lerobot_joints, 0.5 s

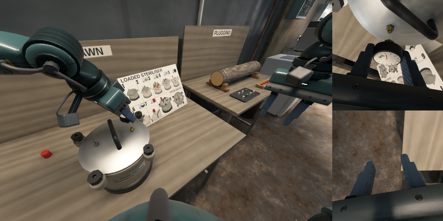R joints 131 73 -103 117 -67 108 94, 344 -330 270, 0 0 -100, 74 67 0, 44. L joints 129 48 -105 127 -77 68 42, 393 109 250, 34 -25 -91, 60 80 0, 45. Torso joints 294. Base. Camera 116 -4 476, 80 -4 -61, -5 -100 0
{"right_j1.pos": 130.7, "right_j2.pos": 73.1, "right_j3.pos": -102.5, "right_j4.pos": 116.6, "right_j5.pos": -67.1, "right_j6.pos": 108.4, "right_j7.pos": 93.8, "right_grip.pos": 40, "left_j1.pos": 129.2, "left_j2.pos": 47.6, "left_j3.pos": -105.1, "left_j4.pos": 126.6, "left_j5.pos": -76.8, "left_j6.pos": 67.8, "left_j7.pos": 41.7, "left_grip.pos": 41, "t1.pos": 293.8, "forward.pos": 0.0, "left.pos": 0.0, "turn_left.pos": 0.0}

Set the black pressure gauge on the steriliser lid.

{"right_j1.pos": 130.7, "right_j2.pos": 73.2, "right_j3.pos": -102.5, "right_j4.pos": 116.6, "right_j5.pos": -67.1, "right_j6.pos": 108.4, "right_j7.pos": 93.8, "right_grip.pos": 40, "left_j1.pos": 126.9, "left_j2.pos": 47.0, "left_j3.pos": -108.7, "left_j4.pos": 128.4, "left_j5.pos": -82.2, "left_j6.pos": 63.9, "left_j7.pos": 44.1, "left_grip.pos": 37, "t1.pos": 294.1, "forward.pos": 0.0, "left.pos": 0.0, "turn_left.pos": 0.0}
